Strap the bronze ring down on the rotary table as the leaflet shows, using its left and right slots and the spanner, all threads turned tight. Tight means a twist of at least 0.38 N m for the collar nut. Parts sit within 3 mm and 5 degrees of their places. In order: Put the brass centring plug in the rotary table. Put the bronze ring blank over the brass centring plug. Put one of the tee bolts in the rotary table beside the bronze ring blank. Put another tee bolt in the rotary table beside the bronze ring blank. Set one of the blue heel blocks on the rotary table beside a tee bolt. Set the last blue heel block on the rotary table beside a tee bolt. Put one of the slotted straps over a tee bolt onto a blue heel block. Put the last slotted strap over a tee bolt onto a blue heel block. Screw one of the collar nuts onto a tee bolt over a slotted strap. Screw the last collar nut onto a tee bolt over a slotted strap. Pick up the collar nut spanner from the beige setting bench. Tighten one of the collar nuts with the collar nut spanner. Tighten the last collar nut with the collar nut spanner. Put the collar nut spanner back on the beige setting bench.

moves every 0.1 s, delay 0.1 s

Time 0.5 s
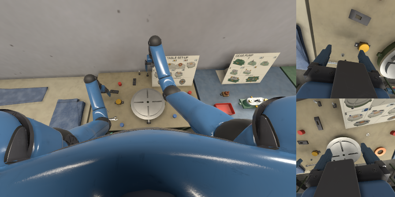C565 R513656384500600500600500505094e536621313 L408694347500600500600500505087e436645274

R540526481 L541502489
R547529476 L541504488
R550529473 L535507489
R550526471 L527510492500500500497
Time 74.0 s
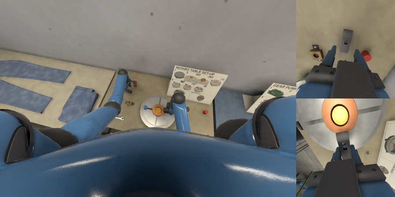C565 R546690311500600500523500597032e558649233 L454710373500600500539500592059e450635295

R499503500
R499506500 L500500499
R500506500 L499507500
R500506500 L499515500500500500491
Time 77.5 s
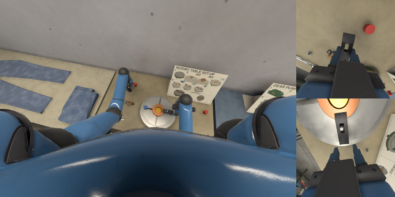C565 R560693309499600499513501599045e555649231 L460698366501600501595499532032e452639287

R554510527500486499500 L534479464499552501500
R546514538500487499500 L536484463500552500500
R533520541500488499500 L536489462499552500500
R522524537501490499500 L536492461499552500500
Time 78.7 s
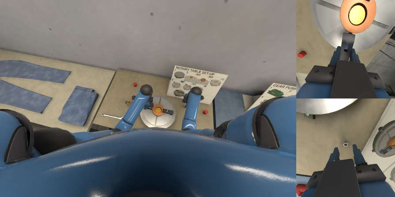C565 R586711333500600499480501598045e559650258 L500688323499600500484500401032e457649259

L503502496500505500500
L501500499500502500500
hold
L500499500
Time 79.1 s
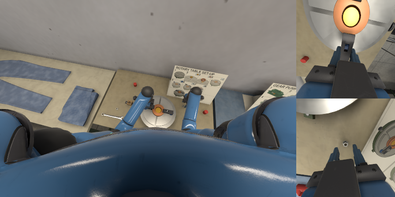C565 R586711333500600499480501598045e559650258 L501690321500600500477500403032e457649257

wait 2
L500502500
L500506500
L500506499
L500506499
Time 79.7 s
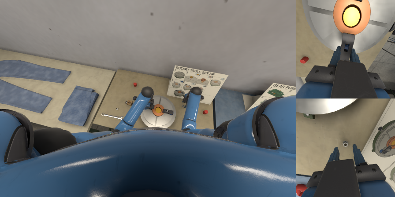C565 R586711333500600499480501598045e559650258 L501691321500600500477500403032e457649257

L500510500
L500513500
L500512499
L500510499
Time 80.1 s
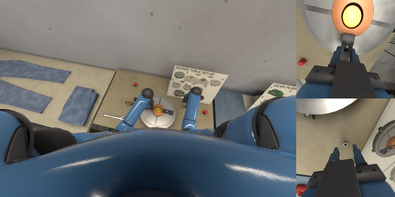C565 R586711333500600499480501598045e559650258 L501695321500600500477500403032e456649256

L500505500
hold
hold
L500500499500500499513
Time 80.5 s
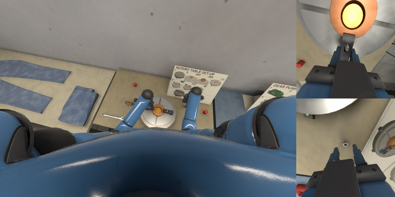C565 R586711333500600499480501598045e559650258 L501699321500600500477500403032e456649256

hold
L500499500500500500500
hold
hold
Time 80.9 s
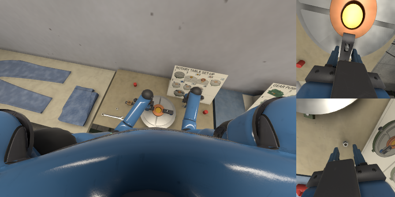C565 R586711333500600499480501598045e559650258 L501699322500600500477500403045e456649256

hold
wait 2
L500491499
L499483499
L494483500500497500500
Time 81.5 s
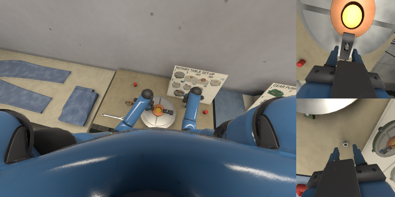C565 R586711333500600499480501598045e559650258 L501696321500600500477500403045e456649256

L486488501500492500500
L471494502500484500500
L455498503499476500500
L443501503499469500500
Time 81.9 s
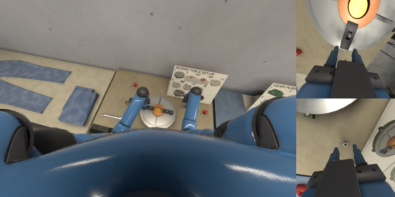C565 R586711333500600499480501598045e559650258 L492692322500600500495500400045e454650254

L436503504500465501500
L433504504500464501500
L433506504500463501500
L434509504500463501500
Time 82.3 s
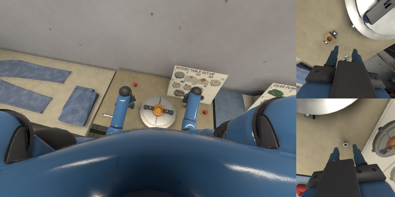C565 R586711333500600499480501598045e559650258 L464693324501600500546499411045e449650248

L436513504500464501500
L442518504500467501500
L452522504500471501500
L466525503500476501500
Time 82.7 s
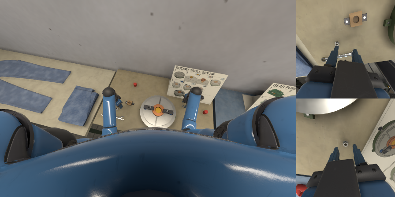C565 R586711333500600499480501598045e559650258 L437700325501600500585499447045e447651246

R500500500 L478525502500481501500
L489520501500487502500
L496514500500492501500
L499507500
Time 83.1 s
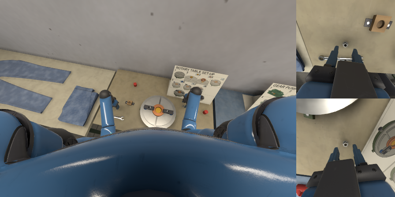C565 R586711333500600499480501598045e559650258 L429710326500600499595499470045e447650248

hold
hold
L500507500
L501514500501500501491
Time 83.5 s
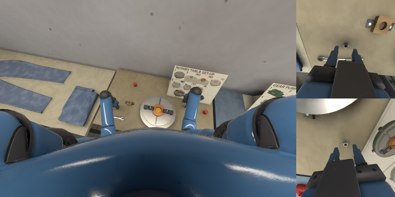C565 R586711333500600499480501598045e559650258 L429711326501600500596499472045e447650248

L501517500
L500519499500500500486
L500515500
L500509500
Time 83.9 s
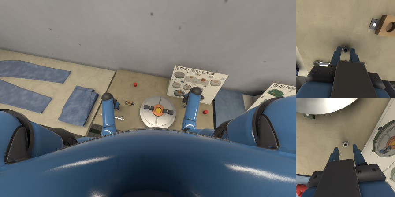C565 R586711333500600499480501598045e559650258 L429719326500600500596500472031e447650248

L500504500
hold
hold
L500499500500500500469
L500500500
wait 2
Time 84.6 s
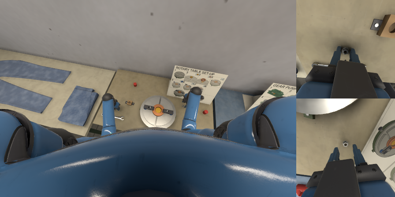C565 R586711333500600499480501598045e559650258 L429721326500600500596500472031e447650249

hold
hold
hold
hold
L500490500500494500500
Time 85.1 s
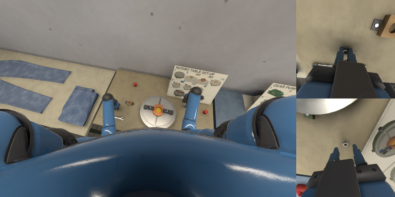C565 R586711333500600499480501598045e559650258 L429721326500600500596500472016e447650249

L502478500500486500500
L508466499500475500500
L515457498500464500500
L527457497500458500500
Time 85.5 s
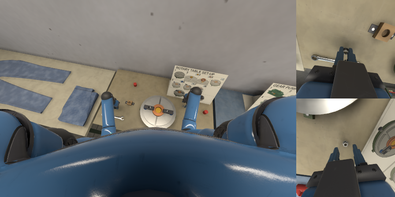C565 R586711333500600499480501598045e559650258 L431712326500600500600500493016e447650247

L537461497499455499500
L543469497499456499500
L547477497500457499500
L550482496500458499500
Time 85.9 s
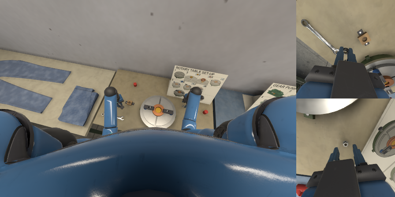C565 R586711333500600499480501598045e559650258 L443696325500600500587500549016e448651246

L551487496500458499500
L551490497500458499500
L552492496500458499500
L553495496500458499500
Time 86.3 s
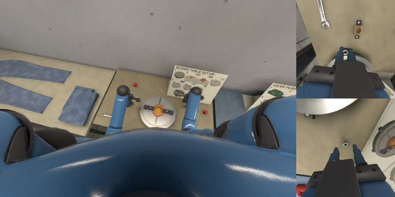C565 R586711333500600499480501598045e559650258 L467689323499600501532500595016e449650248

L553496496500458499500
L552497496499459499500
L549499496499461499500
L542499497500467499500
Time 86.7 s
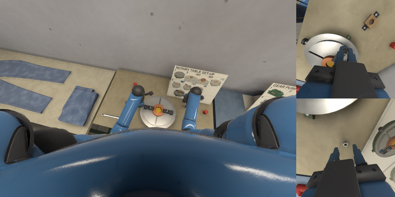C565 R586711333500600499480501598045e559650258 L490687321499600500470500595016e453650254

L533499498500474499500
L522500498500482500500
L513500499500490500500
L506500499500496499500
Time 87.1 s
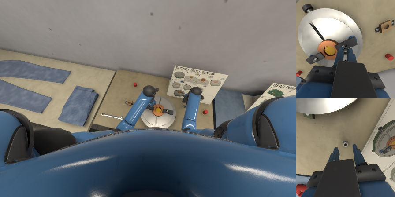C565 R586711333500600499480501598045e559650258 L505686320499600500434500575016e459649259

hold
hold
L500506500
L500511500500499500500
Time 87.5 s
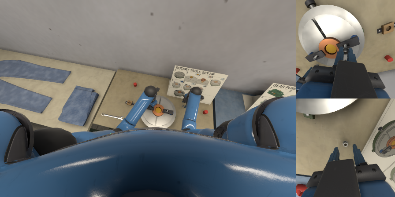C565 R586711333500600499480501598045e559650258 L506686320500600500432500573016e459649259

L500511499
L501508500501500500500
L500506500
L500506499
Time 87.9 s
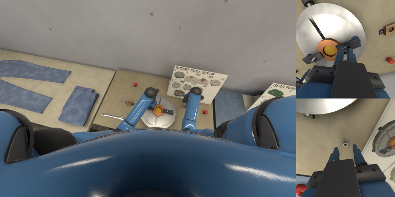C565 R586711333500600499480501598045e559650258 L507691320500600500431500572016e459649258

L500507500
L500507500
L500505500
hold
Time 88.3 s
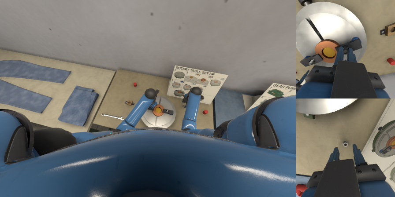C565 R586711333500600499480501598045e559650258 L507694320500600501431500573016e458649257

hold
L500500500500522500500
L500500500500544500500
L500500500500551500500
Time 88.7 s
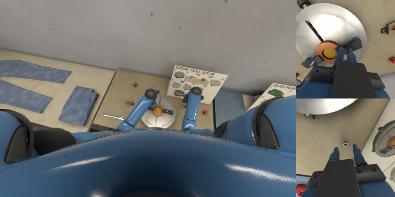C565 R586711333500600499480501598045e559650258 L507694320500600501442500581016e458649258

L500500500500552500500
L500500500500552500500
L500500500500552500500
L500500500500552500500
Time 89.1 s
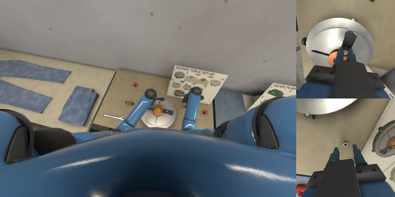C565 R586711333500600499480501598045e559650258 L507694320500600500517499599016e458649257

L500500500500552500500
L500500500501552500500
L500500500501552500500
L500501500500551501500
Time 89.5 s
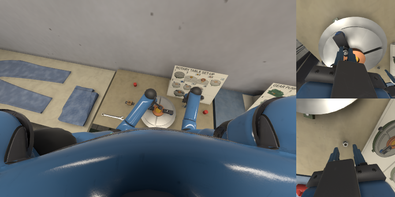C565 R586711333500600499480501598045e559650258 L507694320501600501582499557016e458649257

L499501500500552501500
L499501500500552500500
L499501500500552500500
L499501500500552501500
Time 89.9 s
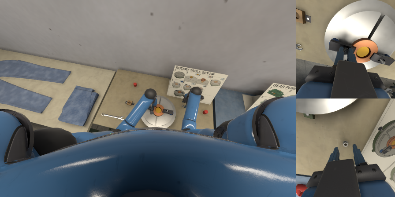C565 R586711333500600499480501598045e559650258 L506694320501600500598499481016e458649257

L499501500501552501500
L499501500501552500500
L499501500500552500500
L499501501500552501500
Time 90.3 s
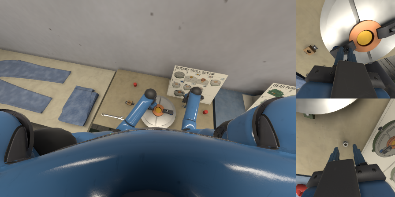C565 R586711333500600499480501598045e559650258 L506694320501600501555500417016e458649257

L499501501501552501500
L500501500501552501500
L500501500501552500500
L499501501500552500500
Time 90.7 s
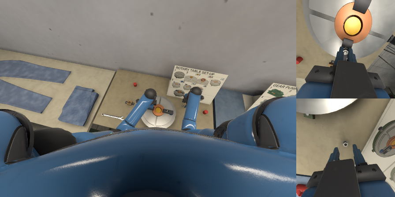C565 R586711333500600499480501598045e559650258 L506694320501600500489500401016e458649258

L499501501500551500500
L499501501501551500500
L500501501501552500500
L500501501501552501500
